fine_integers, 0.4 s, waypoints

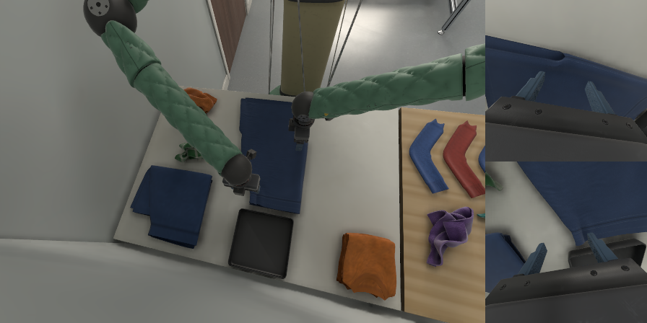R 818 -134 82, 0 0 -100, 0 100 0, 80. L 584 28 70, 0 0 -100, 100 8 0, 79. Base. Camera 998 1 881, -32 -19 -93, -21 97 -13
81768,-13425,8238,54,31399,30,7961,58393,2787,7012,-21285,-23085,49,7882,0,0,0

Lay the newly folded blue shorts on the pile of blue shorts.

81780,-13395,8235,51,31405,40,7961,58915,3774,4915,-22224,-22190,-56,7882,1,0,3
